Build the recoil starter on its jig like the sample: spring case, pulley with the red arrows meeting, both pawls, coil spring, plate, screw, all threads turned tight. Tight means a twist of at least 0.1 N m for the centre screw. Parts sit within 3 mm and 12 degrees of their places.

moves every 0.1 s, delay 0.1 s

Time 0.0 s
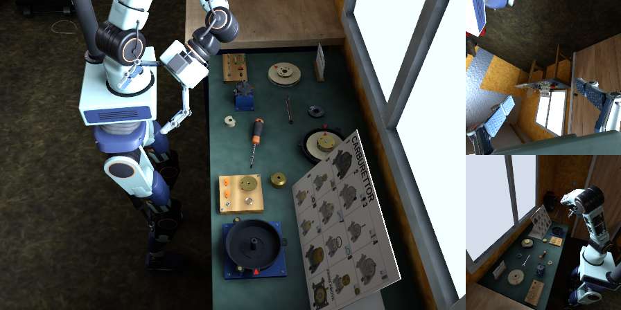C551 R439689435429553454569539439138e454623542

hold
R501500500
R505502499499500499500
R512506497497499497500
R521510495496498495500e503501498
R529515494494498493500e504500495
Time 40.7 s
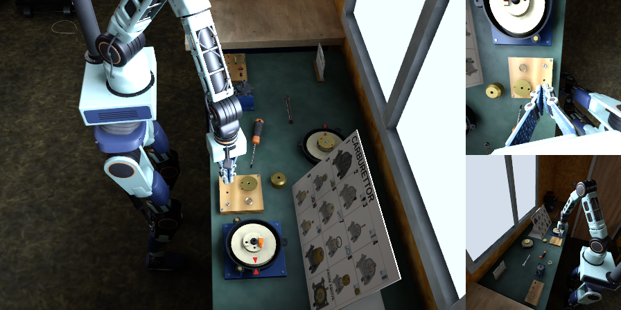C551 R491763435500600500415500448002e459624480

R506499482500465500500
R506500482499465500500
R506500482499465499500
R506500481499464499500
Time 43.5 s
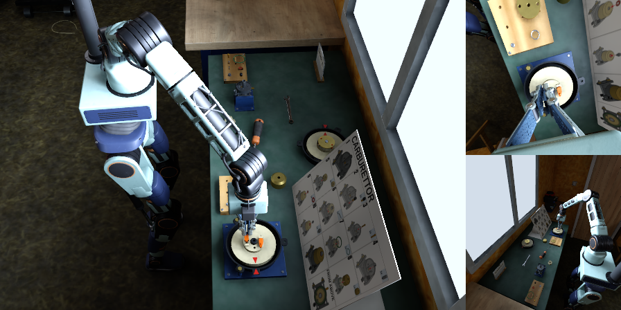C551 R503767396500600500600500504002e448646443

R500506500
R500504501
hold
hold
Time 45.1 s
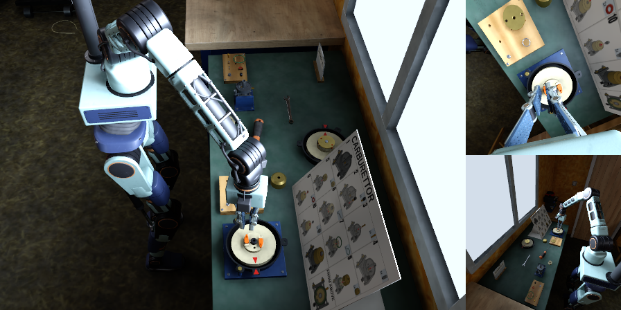C551 R503761400502600494593496463017e449638451

R501500514497535496500
R501500512497534495500
R501499513498534494500
R501500514498535493504
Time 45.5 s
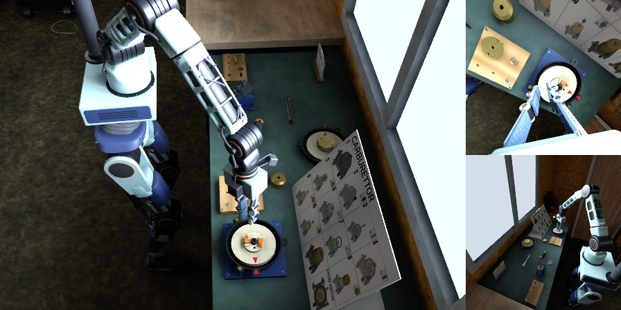C551 R504761406506599488562487422019e453632460

R501500513498534493500
R501500513498534493500
R501500513499534492500
R501500513499534492504
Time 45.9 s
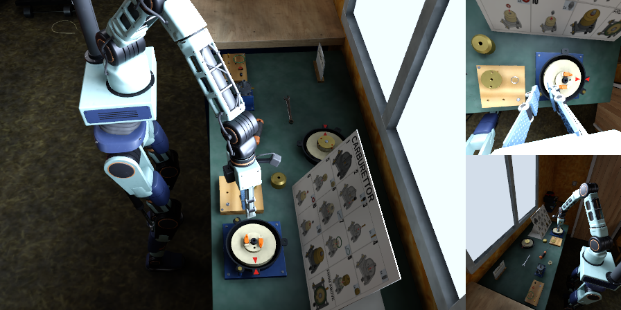C551 R504761412509598481513480403023e457628470

R501500513499533491500
R501500513499533490500
R500500513499533490500
R501501514499533490504
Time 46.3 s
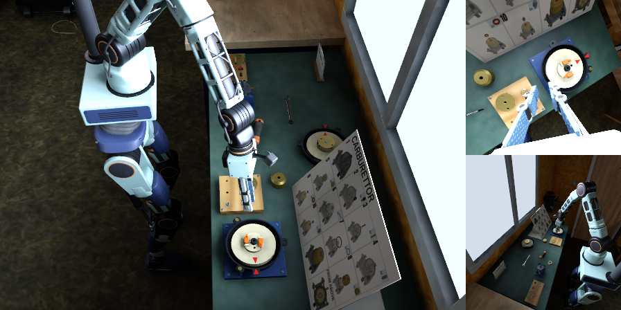C551 R504761417512596474462480409027e461626480

R502503514500533489500
R501504514500533488500
R500508515500532487500
R501512516500530488503
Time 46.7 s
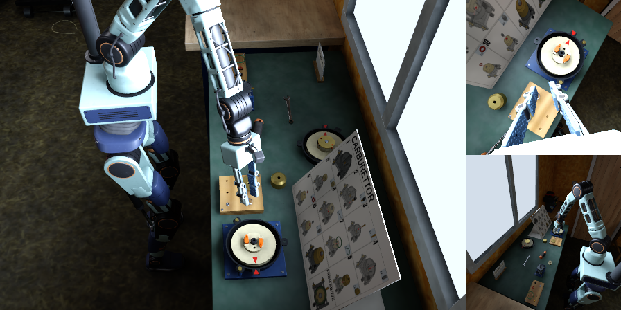C551 R505762423514594468425489434031e466626490

R501517514501524490500
R501519512501515493500
R500513506500507497500
hold
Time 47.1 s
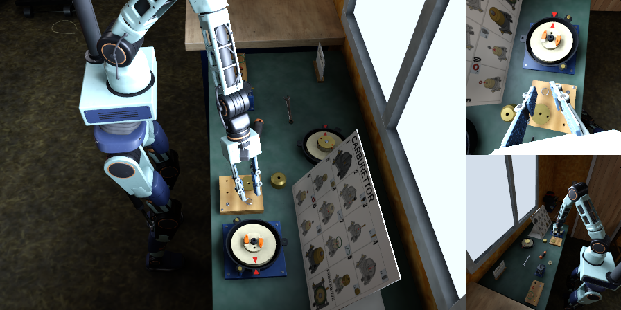C551 R505770429516592463408500461034e471629492

R500500501
hold
R500500500500498500500
R500502500500490500500
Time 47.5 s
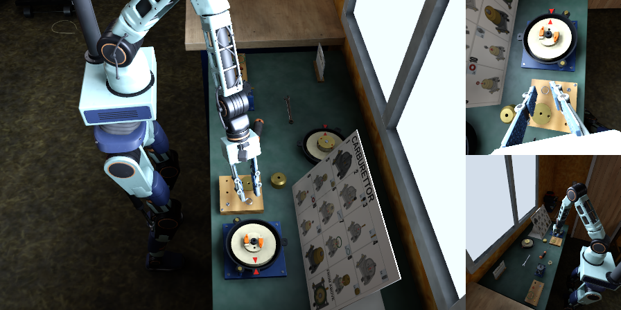C551 R505770429516592463408500461034e471629492

R500503499500481500500
R500503498500473500500
R501503500501468500500
R501503500501467500500
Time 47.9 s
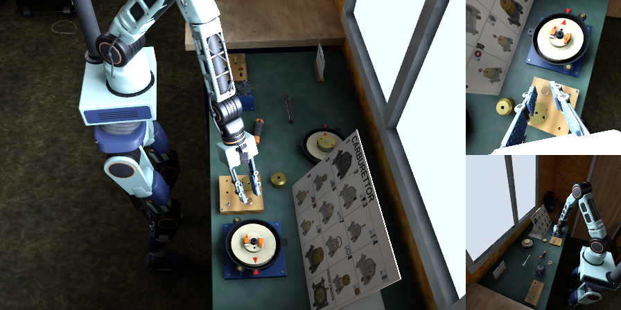C551 R505771429526592470425500434034e459627474

R501503499500466499500
R501505500500464499500
R500507499501464500500
R500509499501470500500
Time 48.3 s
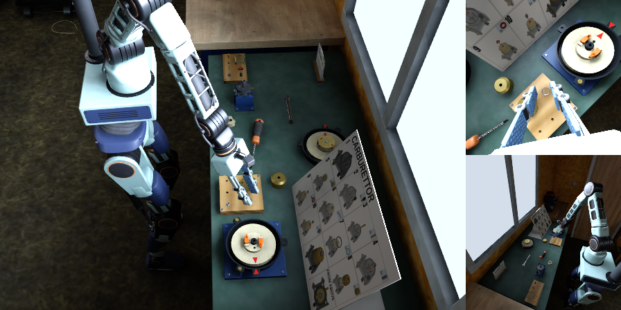C551 R505773429537592487467500406034e441632452

R500510498500479499500
R500508500500488499500
R500504500
hold
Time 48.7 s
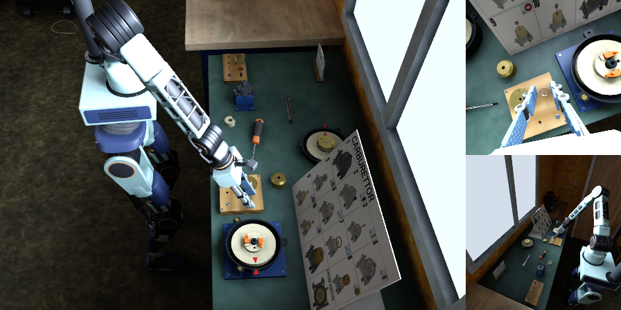C551 R505777428539592498494500400034e433638443

hold
R500501501500500500480
hold
R500500500
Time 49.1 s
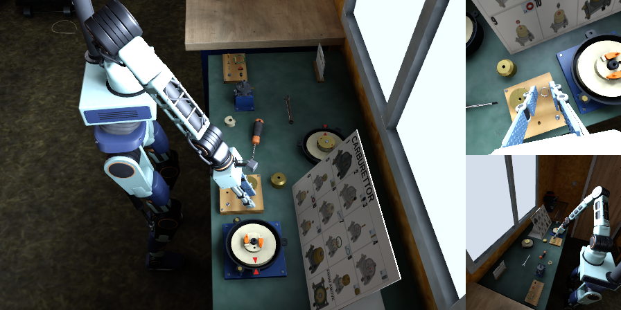C551 R505777428539592498494500400022e433638443

hold
hold
hold
R500500500500500500490
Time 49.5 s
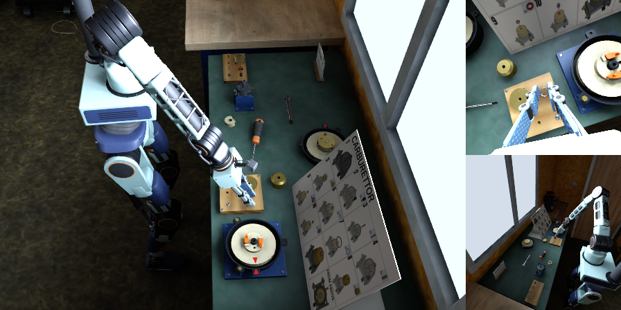C551 R505777428539592498494500400021e433638443

R500491500
R500478498
R500469488500501500500
R501468473501502500500
